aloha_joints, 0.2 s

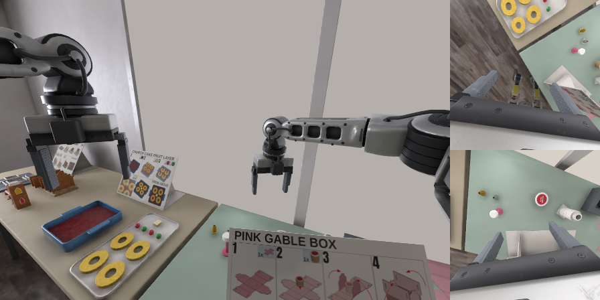R joints 125 48 -125 80 -70 84 -140, 515 -337 285, 7 -3 -100, -26 -96 1, 95. L joints 132 18 -115 68 -50 98 -137, 486 116 418, 0 0 -100, 0 -100 0, 110. Torso joints 432. Base. Camera 128 -33 553, 90 -34 -27, -35 -94 0
[2.311, 0.321, -1.999, 1.179, -0.876, 1.710, -2.388, 1.00, 2.183, 0.834, -2.176, 1.390, -1.218, 1.475, -2.447, 0.86, 0.432, 0.000, 0.000, 0.000]

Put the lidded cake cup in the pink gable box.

[2.311, 0.322, -1.999, 1.181, -0.876, 1.709, -2.388, 1.00, 2.062, 0.920, -2.146, 1.427, -1.346, 1.380, -2.351, 0.86, 0.432, 0.000, 0.000, 0.000]
